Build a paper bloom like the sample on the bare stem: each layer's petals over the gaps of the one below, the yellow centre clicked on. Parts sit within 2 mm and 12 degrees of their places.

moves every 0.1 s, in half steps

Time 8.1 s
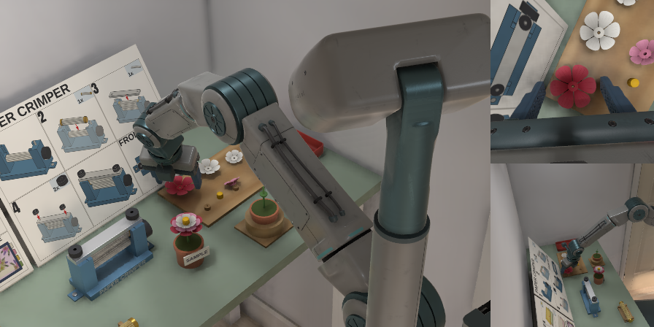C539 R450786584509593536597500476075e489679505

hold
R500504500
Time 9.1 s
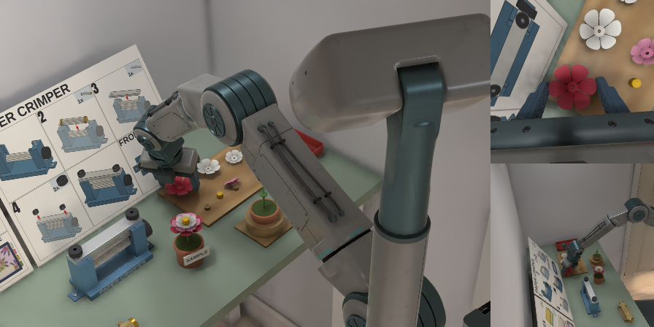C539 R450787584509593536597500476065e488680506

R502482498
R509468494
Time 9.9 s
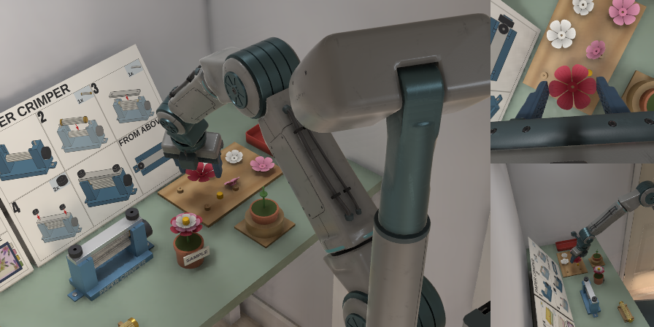C539 R465770575508593536597501476065e499659496

R580440451e547428442
R580446447e552434443
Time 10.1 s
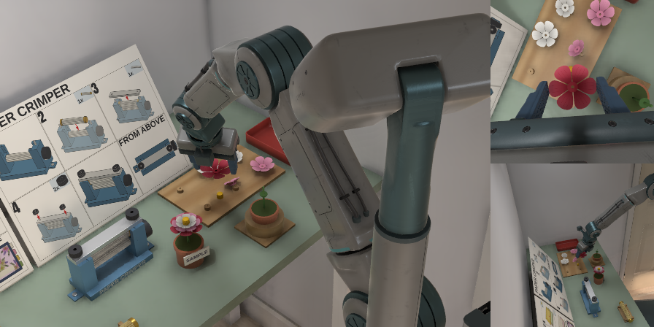C539 R474763570508593537597501476065e504652490

R584454448500500498500e556442446
R584474450
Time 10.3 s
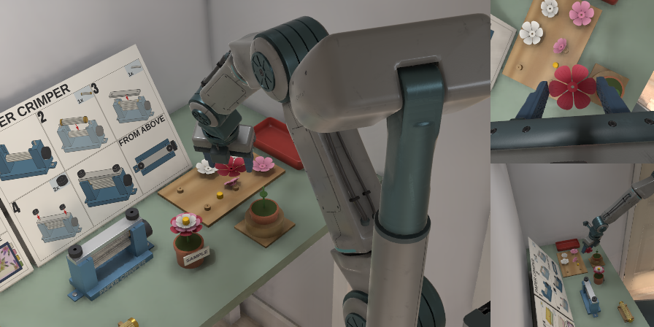C539 R482758565508593537597501476065e510645484

R575490452
R559508463
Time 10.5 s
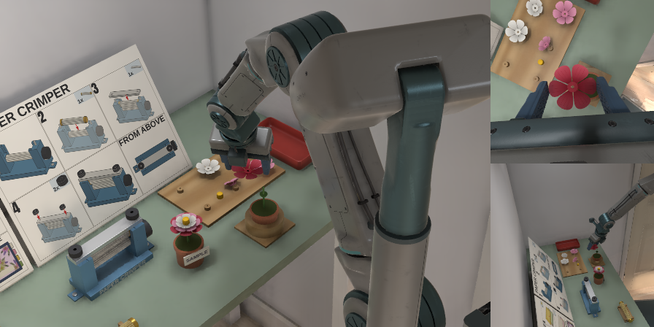C539 R490757560508592537597501476065e514642480

R540518476
R518522490
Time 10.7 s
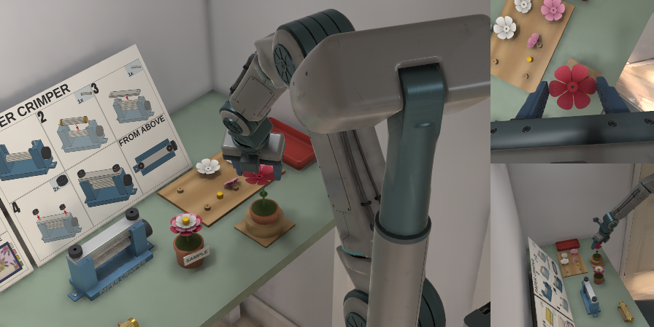C539 R495759557509593537597501476065e516641479

R505520497
R500512500
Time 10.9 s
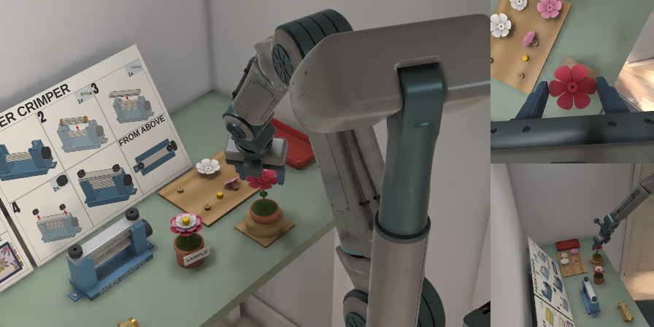C539 R495761557509593537597500476065e515641480

hold
R500500500
hold
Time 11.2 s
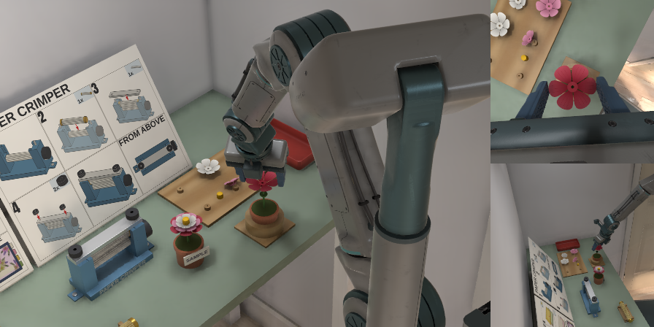C539 R495761557509593537597500476065e515641480

hold
R502502500
hold
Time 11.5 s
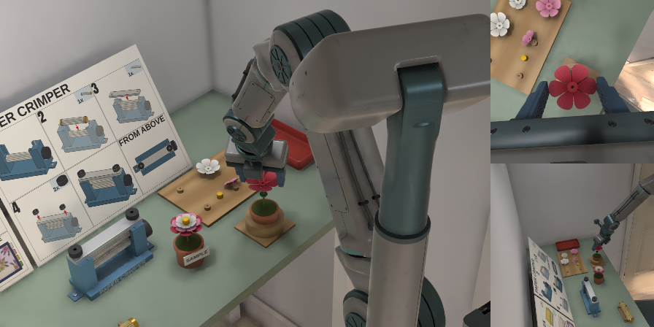C539 R496762557509593537597500476065e515641480

R504502503
hold
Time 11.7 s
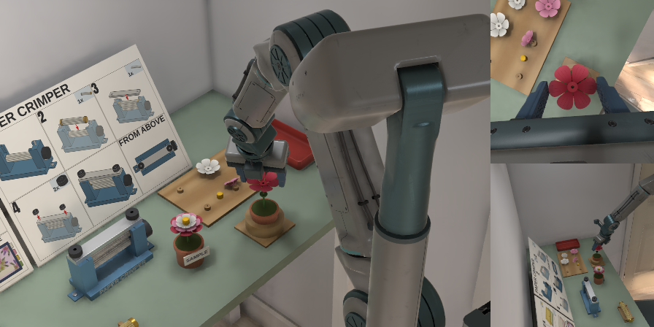C539 R496762557509593537597500476065e515642480

R500500500
hold
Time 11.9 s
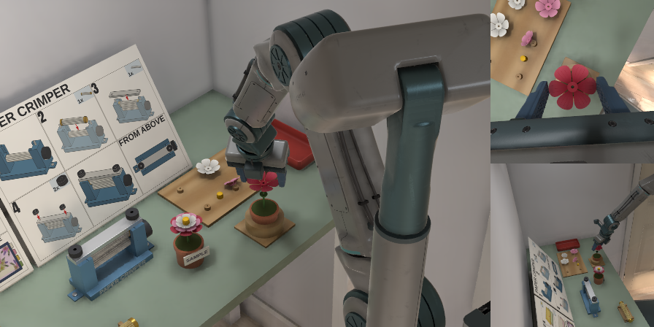C539 R496762557509593537597500476065e515642480

R500502500
R500506500
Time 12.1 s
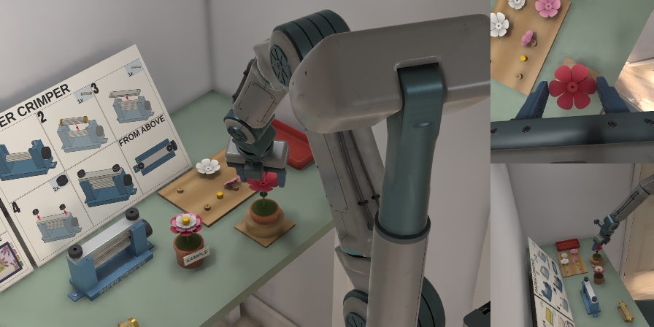C539 R496762557509593537597500476065e515642480

R500508500
R498510498
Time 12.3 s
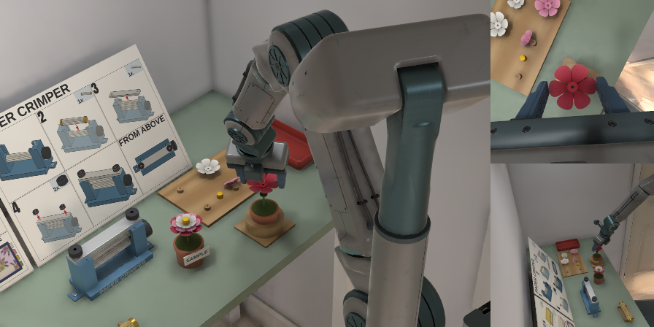C539 R496763557509593537597500476065e514642481

R498512498
R500514500
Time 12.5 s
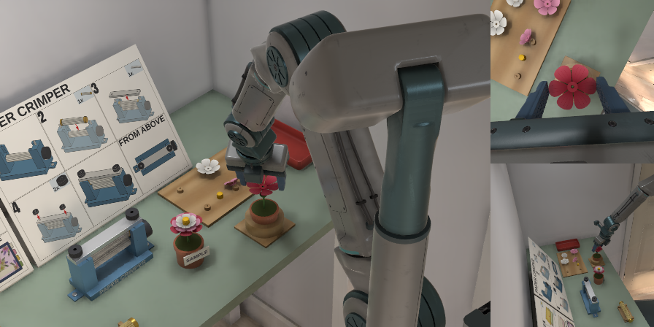C539 R496764557509593537597500476065e514642481

R500512500
R500512500500500502500
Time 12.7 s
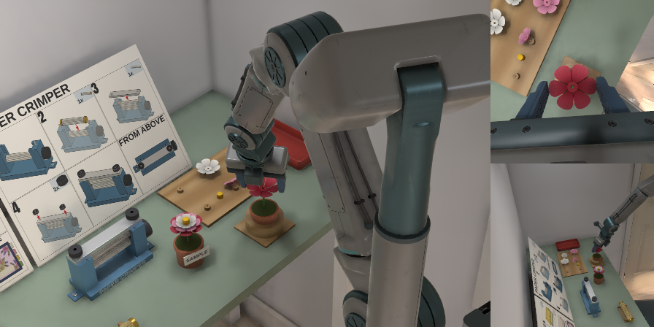C539 R496765557509593537597500476065e513643482

R500510500
R500512500
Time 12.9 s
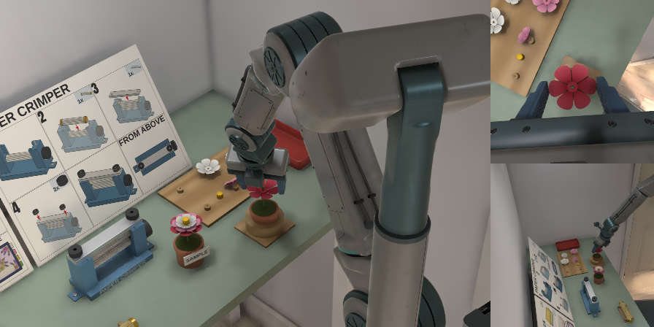C539 R496766557508593537597501476065e513643482

R500510500
hold
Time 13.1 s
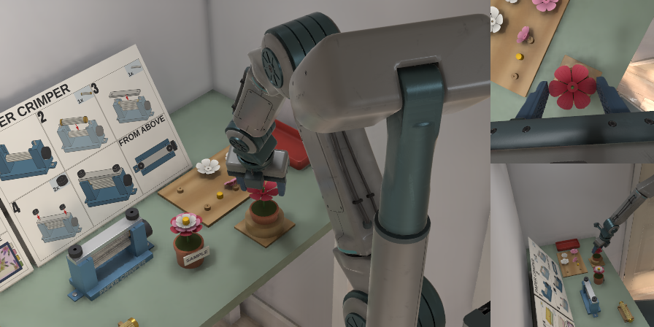C539 R496767557508593537597501476065e512644483

hold
hold
R500500500500500500514
